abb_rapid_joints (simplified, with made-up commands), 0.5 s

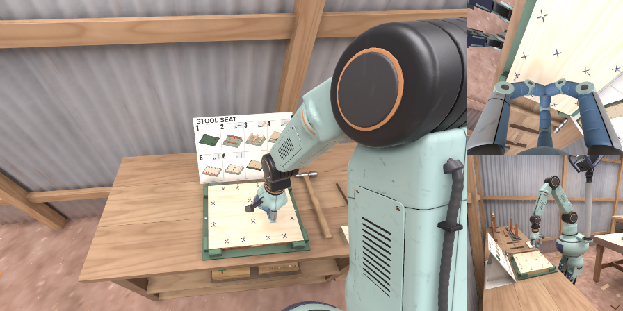R joints -9 25 129 -4 22 13, 363 55 911, 0 -1 -100, 100 0 0, 0, tips 0 -6 131, 6 3 131, -5 3 132. Torso joints 313. Base. Head -5 48. Camera 47 203 1564, 67 -6 -74, -9 -100 0
MoveAbsJ [-8.9,24.6,129.0,-3.9,22.1,12.5], v10, fine, tool0;
g_MoveTo 0.0;
Set_thumb [0.0,-6.2,130.9];
Set_index [5.9,3.4,131.3];
Set_middle [-5.4,3.2,131.6];
Set_torso [313.1];
Set_base [0.0,0.0,0.0];
Set_head [-4.9,48.0];

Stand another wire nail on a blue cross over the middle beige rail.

MoveAbsJ [-15.0,34.5,125.4,-4.9,15.6,19.8], v200, fine, tool0;
g_MoveTo 16.3;
Set_thumb [0.0,10.2,117.0];
Set_index [-16.1,-9.7,107.4];
Set_middle [17.3,-9.9,106.8];
Set_base [0.0,-0.1,0.0];
